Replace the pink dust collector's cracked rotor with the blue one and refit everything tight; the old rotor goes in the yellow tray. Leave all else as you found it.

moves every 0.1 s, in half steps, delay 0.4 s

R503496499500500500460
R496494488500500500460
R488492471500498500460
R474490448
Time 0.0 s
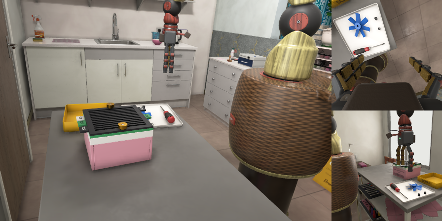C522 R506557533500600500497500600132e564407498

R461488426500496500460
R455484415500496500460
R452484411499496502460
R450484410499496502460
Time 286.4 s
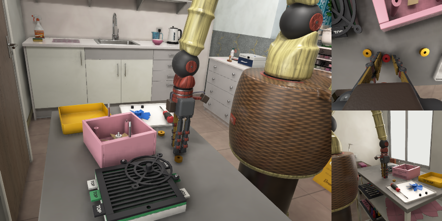C522 R517599430500600500464500593034e550431442

R499426502
R498410504500504500500
R484412502
R468426500501504498500
R446448499501504498500
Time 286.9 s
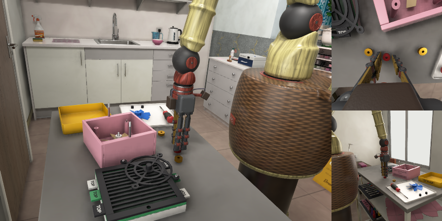C522 R517594429500600500464500593034e553427443

R426466500501504498500
R407482501500504500500
R397492499500504500500
R394498500500504500500
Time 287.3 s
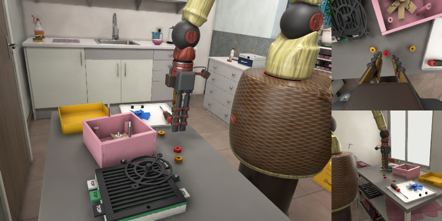C522 R514577429500600500466500594030e561416448

R396496500499504502500
R405498500499504502500
R419502501
R441516502501502503500
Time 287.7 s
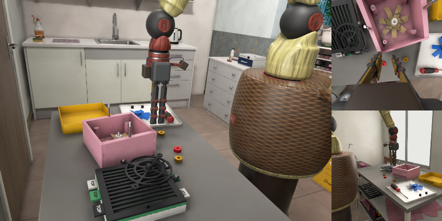C522 R494573428501600500469500595030e553419448

R461530499
R483540499499502502500
R495540502499504502500
R503524503
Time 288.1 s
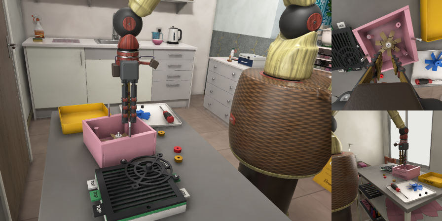C522 R473573428502600500472501596030e542427447

hold
hold
hold
R501510503
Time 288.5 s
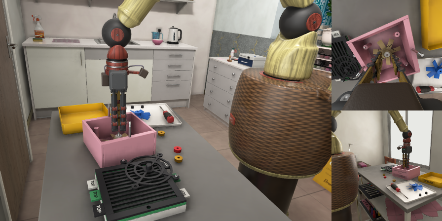C522 R467582427501600500473500596030e536435446

R501524503
R503528503
R502522501499500502500
R504512502
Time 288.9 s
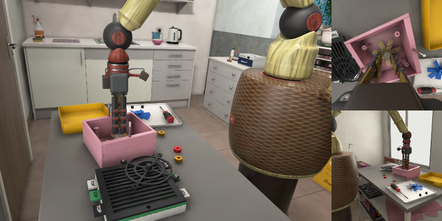C522 R467583427500600500474500597030e536435446

hold
hold
R501494503500500500487
hold
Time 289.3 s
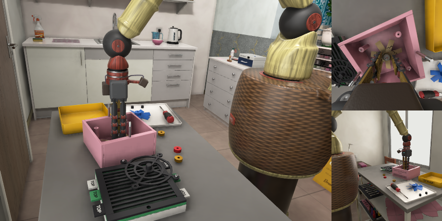C522 R467589427500600500474500597030e533439446

hold
hold
hold
hold
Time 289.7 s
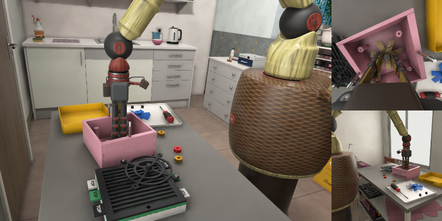C522 R467589428500600500474500597030e533439446

hold
hold
hold
hold
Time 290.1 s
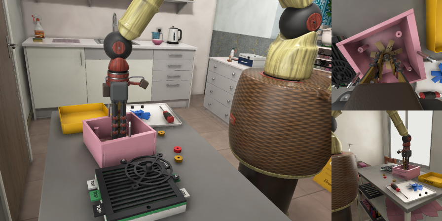C522 R467589428500600500474500597020e533439446

R502484501
R502472501
R502464501
R505462504
R505450504
R511444505
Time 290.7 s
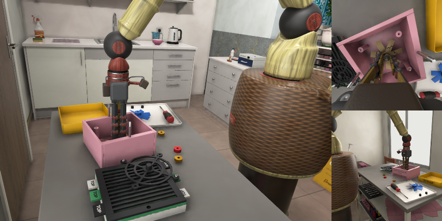C522 R467588428500600500474500597019e534438446

R527450509
R548466515
R570482524
R587492529500502500500
